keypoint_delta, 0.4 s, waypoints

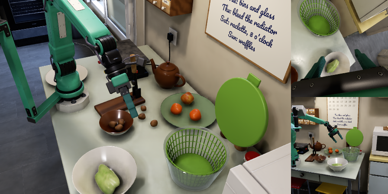R -39 526 613, 37 80 -46, 9 -53 -84, 86. Camera 821, 0 61 79, 100 0 0

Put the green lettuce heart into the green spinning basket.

R417561465539487502393545508
